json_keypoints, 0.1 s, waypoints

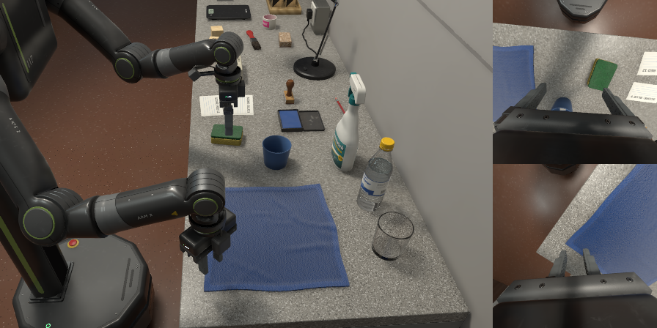R 547 -450 994, 0 0 -100, 72 70 0, 31. L 600 -16 1051, 0 0 -100, 0 100 0, 110. Camera 574 -953 1716, 6 74 -67, 100 -7 2
{"right": {"points": [547.0, -450.3, 1114.3, 528.6, -468.0, 994.3, 565.5, -432.3, 994.4]}, "left": {"points": [599.9, -16.0, 1170.9, 599.6, 49.2, 1051.1, 599.7, -80.8, 1050.8]}}

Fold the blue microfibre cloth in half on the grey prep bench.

{"right": {"points": [547.5, -450.4, 1086.0, 529.5, -469.0, 966.1, 565.9, -432.8, 966.0]}, "left": {"points": [599.7, -15.9, 1171.1, 599.5, 49.2, 1051.1, 599.6, -80.8, 1051.0]}}
